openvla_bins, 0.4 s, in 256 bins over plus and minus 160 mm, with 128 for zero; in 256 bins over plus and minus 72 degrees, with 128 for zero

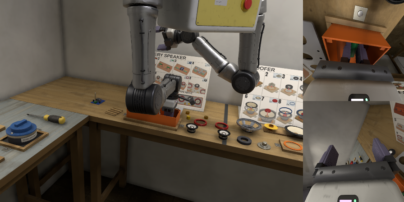R 28 -313 1209, -89 -3 46, 33 65 68, 94. L 81 78 1134, -7 93 37, -30 34 -89, 16. Base. Camera 519, 7 -93 -37

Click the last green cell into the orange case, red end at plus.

128 128 128 128 128 128 255 127 133 128 128 128 128 24 128 128 128
